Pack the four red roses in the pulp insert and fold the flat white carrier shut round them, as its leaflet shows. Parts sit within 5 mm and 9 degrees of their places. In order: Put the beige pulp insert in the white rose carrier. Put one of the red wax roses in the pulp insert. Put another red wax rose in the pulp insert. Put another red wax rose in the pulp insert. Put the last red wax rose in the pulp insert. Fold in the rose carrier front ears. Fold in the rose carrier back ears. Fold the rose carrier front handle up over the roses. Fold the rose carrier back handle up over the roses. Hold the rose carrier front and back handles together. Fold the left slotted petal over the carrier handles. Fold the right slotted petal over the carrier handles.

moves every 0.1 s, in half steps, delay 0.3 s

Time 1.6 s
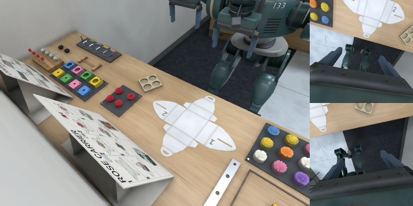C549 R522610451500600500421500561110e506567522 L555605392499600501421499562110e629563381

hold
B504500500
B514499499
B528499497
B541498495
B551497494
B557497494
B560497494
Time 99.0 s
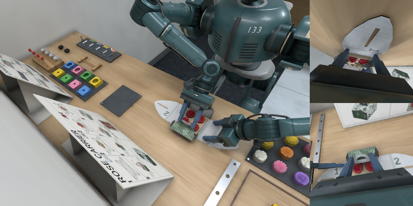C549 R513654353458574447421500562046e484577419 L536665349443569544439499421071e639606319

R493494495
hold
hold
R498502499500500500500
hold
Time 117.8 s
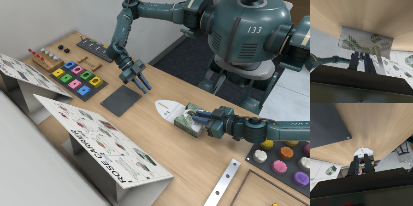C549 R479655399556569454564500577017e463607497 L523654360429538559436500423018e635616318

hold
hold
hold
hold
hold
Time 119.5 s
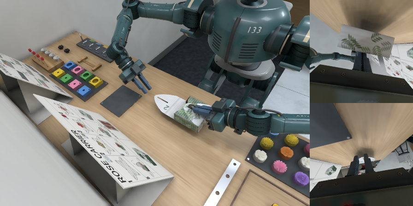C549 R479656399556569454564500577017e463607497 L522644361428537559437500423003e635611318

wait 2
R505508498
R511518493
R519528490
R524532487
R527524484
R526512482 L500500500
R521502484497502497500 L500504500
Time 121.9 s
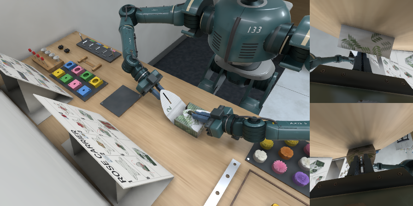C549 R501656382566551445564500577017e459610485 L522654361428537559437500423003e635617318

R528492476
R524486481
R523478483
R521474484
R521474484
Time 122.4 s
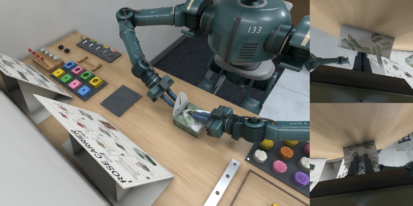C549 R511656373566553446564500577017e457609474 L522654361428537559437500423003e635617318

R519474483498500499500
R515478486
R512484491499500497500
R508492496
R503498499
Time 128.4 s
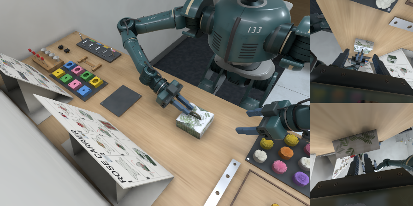C549 R520653366571538441564500577019e457617468 L557636338445571545437500423070e661603328

R438466567518498521500
R438466567518500521518
R441470564518500521500
R445472559517498519508e514476539
R459478545514498515500
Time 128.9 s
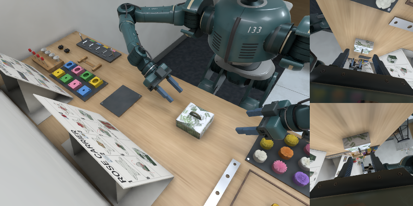C549 R507644380564555447564500577053e459606483 L557636338445571545437500423070e661603328

R473486527509500510500
R487494512
hold
hold
hold
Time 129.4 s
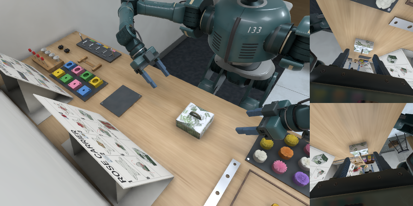C549 R494637394555570455564500577070e462601493 L557636338445571545437500423070e661603328

hold
hold
hold
hold
hold
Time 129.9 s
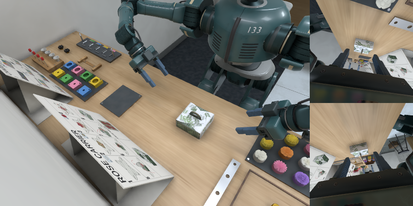C549 R493637394554571455564499577070e462601494 L557636338445571545437500423070e661603328

hold
hold
hold
hold
hold
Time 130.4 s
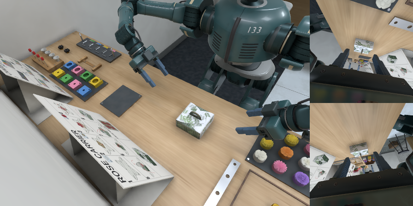C549 R493637394555571455564499577070e462601494 L557636338445571545437500423070e661603328

done
